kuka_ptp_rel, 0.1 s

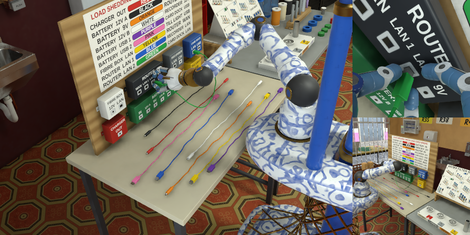R joints 42 71 84 128 -149 80 165, 624 118 190, 93 -1 -36, 16 -88 45, 27, tips 0 -21 147, 19 12 147, -18 11 146. Torso joints 557. Base. Camera -273 1089 975, 52 -61 -60, -80 -60 -8

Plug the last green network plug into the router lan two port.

PTP_REL {A1 -1.44, A2 1.03, A3 -1.63, A4 1.07, A5 -3.11, A6 3.91, A7 1.97}
GRIP(40.1)
SET_torso({t1 1.9})
